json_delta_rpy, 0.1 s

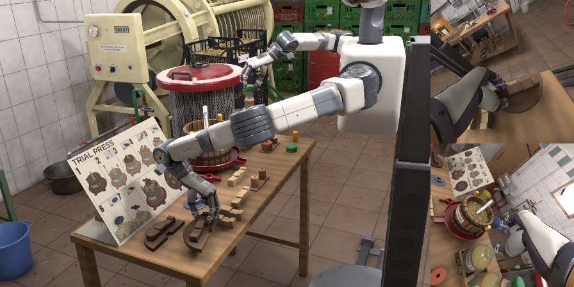R 508 -214 1089, 34 0 -94, 76 59 28, 32, tips 15 23 125, 24 70 125, 7 70 125, -10 40 66, -22 39 59. L 471 447 854, -8 20 -98, 100 6 -7, 19, tips 15 -30 124, 24 -64 126, 7 -64 125, -10 -41 57, -22 -41 52. Base. Camera 25 1417 1530, 35 -86 -38, -93 -35 -7

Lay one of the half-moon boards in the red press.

{"right": {"grip": 0.34}, "left": {"position": {"x": 4.6, "y": -15.6, "z": 8.0}, "rotation": {"roll": -0.2, "pitch": -0.2, "yaw": 5.3}, "grip": 0.04}}
